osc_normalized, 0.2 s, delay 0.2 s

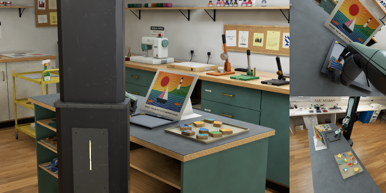R 684 -14 28, 0 -2 -100, 66 -76 1, 18, tips 22 31 129, 23 81 131, 8 54 75, -13 51 67. Base. Camera -1591 -321 599, 98 9 -20, 9 -100 0

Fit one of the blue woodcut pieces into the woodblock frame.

[0.005, 0.022, -0.019, 0.000, 0.000, 0.000, 0.96, 0.000, 0.000, 0.000, 0.000, 0.000, 0.000, 0.000, 0.000, 0.000, 0.000, 0.000, 0.000, 0.000, 0.000, 0.000]
